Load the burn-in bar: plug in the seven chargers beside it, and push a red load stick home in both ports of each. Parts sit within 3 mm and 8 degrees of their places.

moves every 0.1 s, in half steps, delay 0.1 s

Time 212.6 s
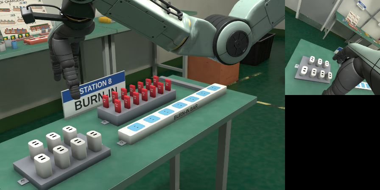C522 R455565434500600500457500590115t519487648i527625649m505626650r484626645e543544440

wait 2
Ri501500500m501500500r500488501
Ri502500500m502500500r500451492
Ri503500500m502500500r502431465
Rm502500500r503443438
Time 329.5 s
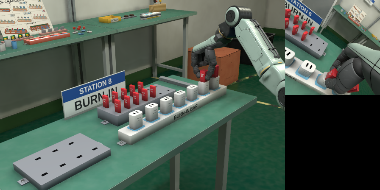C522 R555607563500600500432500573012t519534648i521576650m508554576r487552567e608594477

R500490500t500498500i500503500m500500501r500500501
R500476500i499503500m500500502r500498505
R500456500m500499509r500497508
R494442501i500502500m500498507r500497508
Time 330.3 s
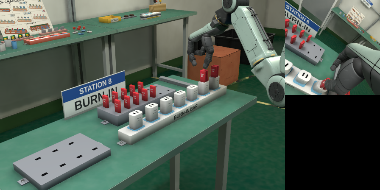C522 R548595564500600500432500573017t520530648i520582650m508552588r487549579e601592487

R383518504500496500500r500500501
R379520506t500500501
R384520506501496502500
R388518506
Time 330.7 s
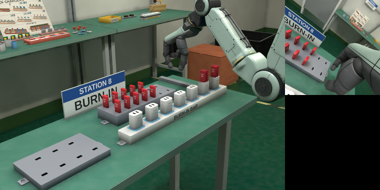C522 R522598565501600500430501571018t520530649i520582650m508552589r487549580e590589493

R396518504501498502500
R409522503501498502500
R427530503
R444538504502498504500
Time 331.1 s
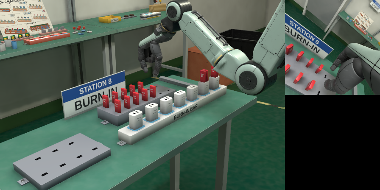C522 R499604566501600500428501570017t520530649i520582650m508552589r487549580e580585497

R468546502
R489548501
R500544500
R502534499
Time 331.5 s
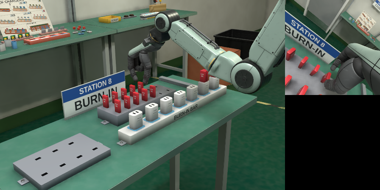C522 R495613566500600500428500569017t520530649i520582650m508552589r487549580e580586496

R502524499
R500514500
R500506500
hold
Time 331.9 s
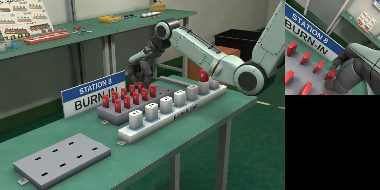C522 R495617566500600500428500569017t520530649i520582650m508552589r487549580e581586495

hold
hold
Rt500505500i500497500
Rt500506500i500496500
Rt499506499i500496500
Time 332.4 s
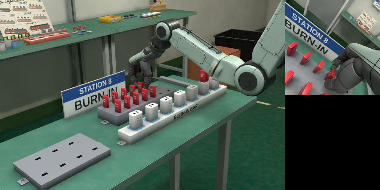C522 R495617566500600500428500569013t520534649i520580650m508552589r487549580e582586495

Rt500505499i501496500
Rt500504500i501496500
Rt500499500i500499500
Rt500505498i500494498m500500499r500500499
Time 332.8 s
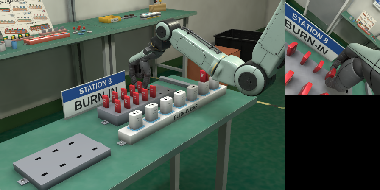C522 R495617566500600500428500569009t519536649i521577650m508552589r487549580e582586495

Rt501512496i501488496m500500496r500500496
Rt502516495i502485495
Rm500500496r500500496
R500490500m500500496r500500497
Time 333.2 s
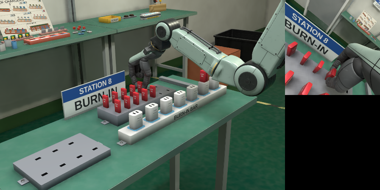C522 R495617566500600500428500569007t519538648i521575649m508552585r487549575e582586495

R500476500m500500496r500500497
R501452502m500500496r500500497
R504426500m500500496r500501497
R515420495
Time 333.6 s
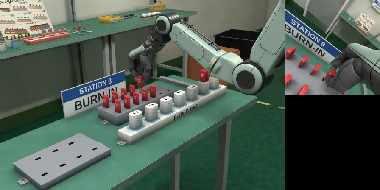C522 R495604566499600501428499569007t520538648i521575649m509552579r487549571e579585497

R534434488m500501497r500501497
R560458483499502498500
R590482476
R607496470499502498500m500501499r500502499
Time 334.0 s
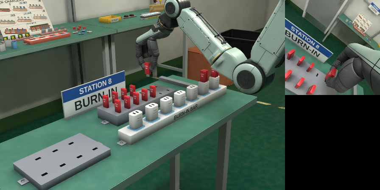C522 R511597562499600501429499570007t520538648i521575649m509553577r487550568e584587495

R613500467499504498500
R606502468
R596504473497502499500
R582506477
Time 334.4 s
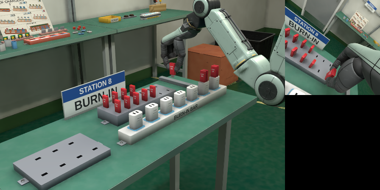C522 R530596556499600501430499572008t520538648i521575649m509554576r487552568e598592485

R572508480498502496500
R557512484
R539520488
R521522492
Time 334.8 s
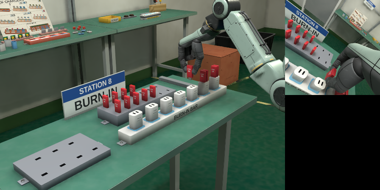C522 R544600552500600500431500572008t520538648i521575649m509554576r487552568e606594477

R508518498
R503512501
hold
hold
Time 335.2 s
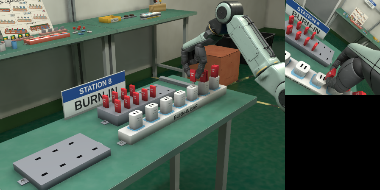C522 R544602552500600500431500572008t520538648i521575649m509554576r487552568e607594475

hold
R501502497501500502500
R503504496504500505500
R503508496505498506500
R502510499
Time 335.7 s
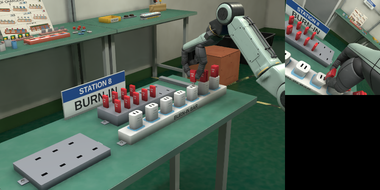C522 R544603552498600502430497572008t520538648i521575649m509554576r487552568e609594472

R500512500
R500512500
R500510500
hold
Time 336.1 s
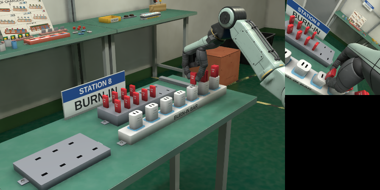C522 R544605552497600502430496572008t520538648i521575649m509554576r487552568e610594471

R500504500
hold
hold
R500508500
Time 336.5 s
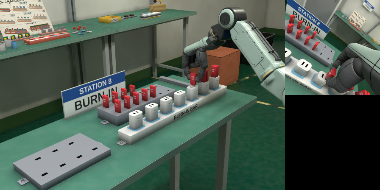C522 R544605552497600502430496572008t520538648i521575649m509554576r487552568e610594471

R500516500
R499520498
R499520498
R500514500
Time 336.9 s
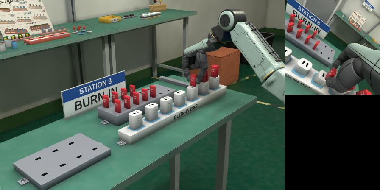C522 R544607552497600503430496572007t520538648i521575649m509554576r487552568e611594469

R500514500
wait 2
R500510500t501507498i501493498
R500506500t500501500i500499500
R500504500t500499500i500501500
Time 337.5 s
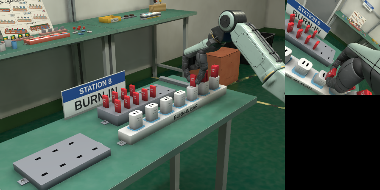C522 R544607552497600503430496572008t519537648i521576649m509554576r487552568e611594470

hold
R500504500t500499500
Rt500499500i500501500
Rt500498500i499502500
R500498500
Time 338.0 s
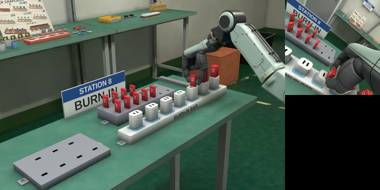C522 R544607552497600502430496572012t519535648i520578649m509554576r487552568e611594470

R500490500t500498500i500501500m500500501r500499501
R500478500t500497500i500501500m500499506r500498505
R500458500i500502501m500500507r500499506
R496442500t501498501r500499507
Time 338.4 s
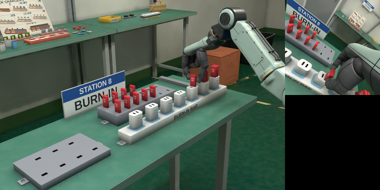C522 R545602552497600503430496572016t519532648i520580650m509553581r487550572e609594472

R479450503m499501504r500499506
R458468504499500498500t500499501r500498505
R428490507498498496500t500499500m500500503
R403506510
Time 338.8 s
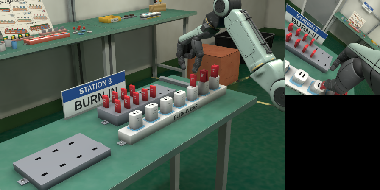C522 R533595553499600502430498571018t520531649i520582650m508554586r487548579e602593481

R394514510497498499500m500500502
R398518508497496499500m500500502
R409524507
R424532507500498500500m500499501
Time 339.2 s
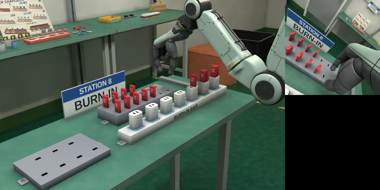C522 R511600555500600500428500570018t520530649i520582650m508554588r487548579e590590489

R451542503m500499501
R475550503
R492552502i500501500m500499501
R500550500
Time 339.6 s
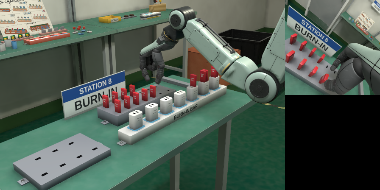C522 R506610555501600500428500569018t520530649i521582650m508552589r487548579e589590488

R502544499
R502532499
R500520500
R501512502
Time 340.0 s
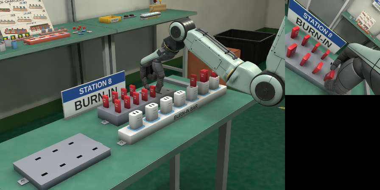C522 R506616555500600500428500569018t520530649i521582650m508552589r487548579e592591486

R503506501
R502502499
hold
hold
hold
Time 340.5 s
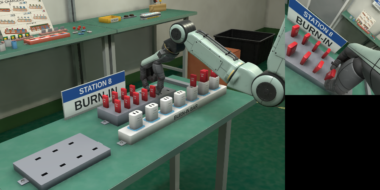C522 R506617555500600500428500569018t520530649i521582650m508552589r487548579e592591485

Rt500502500i500497500
Rt500505500i500494500
Ri500494500
Rt500504500i501494500
Rt500504500i501494500
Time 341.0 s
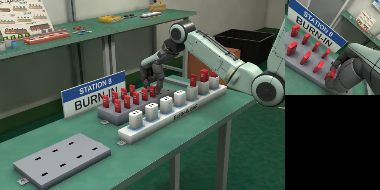C522 R506617555500600500428500569010t520535649i521576651m508552589r487548579e592591485

Rt500500499i500498500
Rt501506498i501493497m500500499r500500499
Rt501513496i502487495m500500496r500500497
R500498500t501517496i502484495r500500496
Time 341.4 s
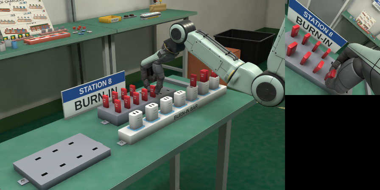C522 R506617555500600500428500569009t520535648i521573650m508552588r487548578e592591485

R500484500m500500496r500500496
R500466500t502516496m500500496r500500497
R502440499m500500496r500500497
R506420499m500500496r500501497
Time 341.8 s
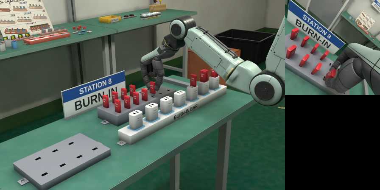C522 R506610555500600500428500570008t519536648i521574650m508552582r487548573e590590487

R523424498
R545444492499502498500m500500496r500501497
R569468487
R588488485498504501500m500501497r500501497
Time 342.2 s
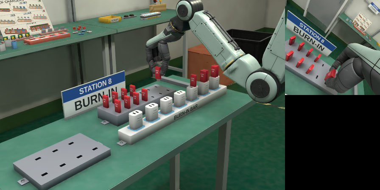C522 R518597553500600500429499570008t519536648i521574650m509553578r487550569e591591488

R594498485
R588502485499502498500
R576506489m500501499r499502499
R562510491499502498500
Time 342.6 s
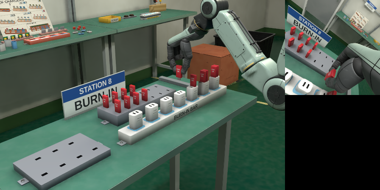C522 R535597550499600500430499572008t519536648i521574650m509554576r486551568e602593480

R545516492
R528520494
R514520498
R504514500
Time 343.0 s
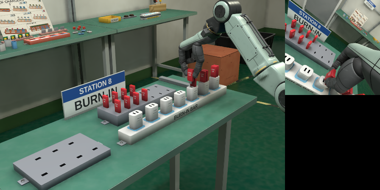C522 R542601549499600500431500572009t519536648i521574650m509554576r486552567e607594475

R500508500
hold
hold
hold
R501502502
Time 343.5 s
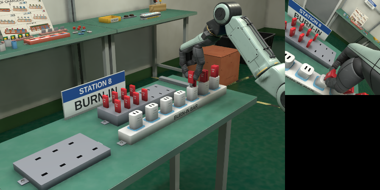C522 R542602549500600500431500572009t519536648i521574650m509554576r486552567e607594474

R502504504
R503506501
R502508499
R500510500
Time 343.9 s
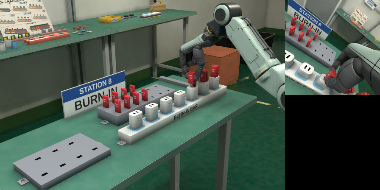C522 R542603550500600500431500572009t519536648i521574650m509554576r486552567e608594473

R500510500
R500510500
hold
hold
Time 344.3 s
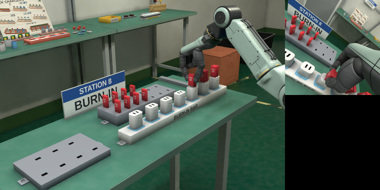C522 R542605550500600500431500572009t519536648i521574650m509554576r486552567e609594473

R500504500
R500508500
R500514500
R500518500
R500516500
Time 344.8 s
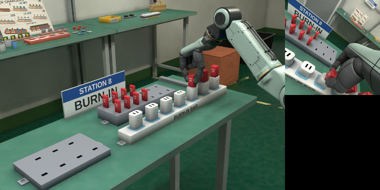C522 R542606550500600500431500572009t519536648i521573650m509554576r486552567e609594472

R500514500
R500514500
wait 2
R500508500t501508498i501493498
R500504500t500499500i500499500
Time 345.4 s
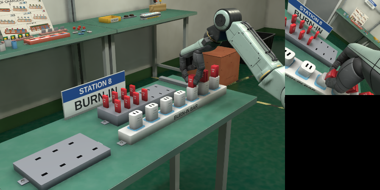C522 R542606550499600500431499572008t519536648i521573650m509554576r486552567e609594472

Ri500501500
hold
Rt501500500i500501500
Rt500499500i500501500
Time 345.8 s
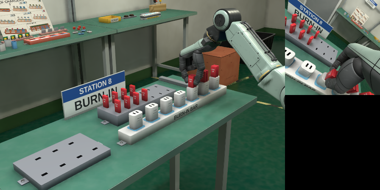C522 R542607550500600500431500572011t519534648i521575650m509554576r486552567e609594472

Rt500495500i499505500m500500501r500500501
R500498500t500494500i499508499m500501504r500498505
R500490500t500496500i499505499m500498508r500499506
R500478500t500499500i500502500m499498509r500499506
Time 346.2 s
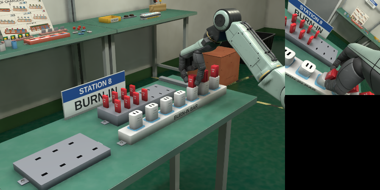C522 R542606550500600500431500572020t519529648i520582650m509554580r486551572e609594472

R500458500t500501500m499499507r501499506
R496444502m500501504r501498505
R478452506m500500503r500498504
R457470507
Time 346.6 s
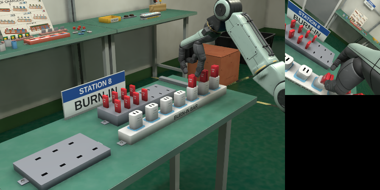C522 R539596550500600500431500572019t519530648i520582650m508553588r486548579e604594478

R427490510m500500502
R403506514500498500500r500500501
R389516517500496500500m500500501
R385518518
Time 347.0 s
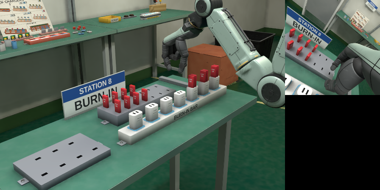C522 R521596553501600500430501571019t519530648i520582650m508553589r486548580e593591487

R389518517501498502500
R395518516501498502500
R405520514501498502500
R417524512
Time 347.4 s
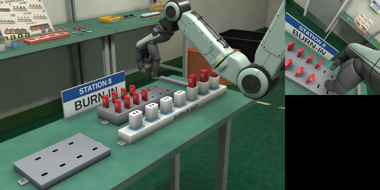C522 R495601557501600499429501570018t519530648i520582650m508552589r486548580e580586493

R436534510502498504500
R455542508
R478546504
R494548501
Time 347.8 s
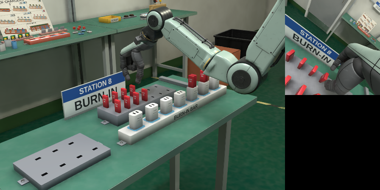C522 R487609558500600500428501570018t519530648i520582650m508552589r486548580e576585494

R502544499
R503532501
R501522502
R500514500500500500500
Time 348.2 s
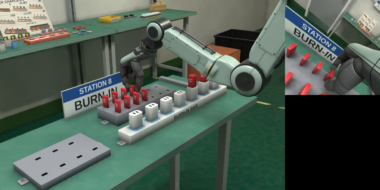C522 R487617558500600500428500570018t519530648i520582650m508552589r486548580e578586493

hold
hold
hold
Rt500503500i500496500
Rt500504500i500495500
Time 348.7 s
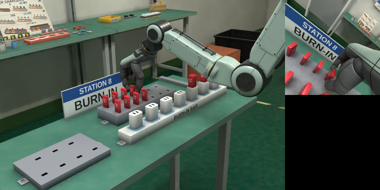C522 R487617558500600500428500570017t519530648i520582650m508552589r486548580e578586493

Rt500504500i500495500
Rt500504500i501495500
Rt500503500i501495500
Rt500503500i501495500
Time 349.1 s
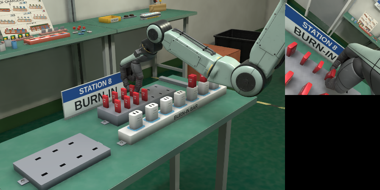C522 R487617558500600500428500570010t520535649i521576650m508552589r486548580e578586493

Ri500496499
Rt501509498i501491497m500500497r500501497
Rt501515496i502486495m500500496r500500496
Rt501516495i502486495
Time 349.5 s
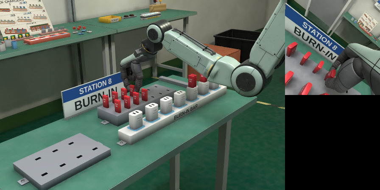C522 R487617558500600500428500570008t520535649i521573650m508553587r486549577e578586493

R500492500t501517495i502485495m500500496r500500497
R500478500t502517495m500500496r500500497
R502452499m500500496r500500497
R504426498m500500496r500501497
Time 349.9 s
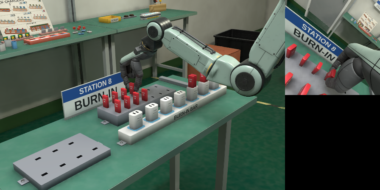C522 R487609558500600500428500570008t519536648i521574650m508553582r486548573e577585493

R513420494m500500496r500501497
R529434486
R553458477499502498500m500500497r500501497
R579480465
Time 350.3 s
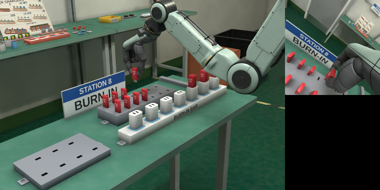C522 R493598555500600500429500570008t519536648i521574650m508553578r486550570e578585494

R597492457500504500500m500501498r500501498
R603498456
R598502459499502498500
R586504462498502496500
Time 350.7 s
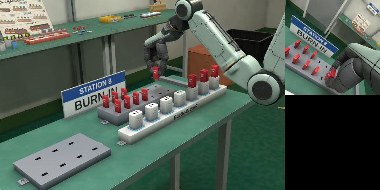C522 R517596545499600501430499572008t519536648i521574650m508554576r486551568e593592484

R573504468
R562506473499502498500
R550514479
R534520484
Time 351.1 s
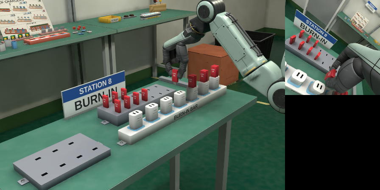C522 R529598540499600501431499572008t519536648i521574650m508554576r486551568e604594476

R520520491
R507518497
R500512500
hold
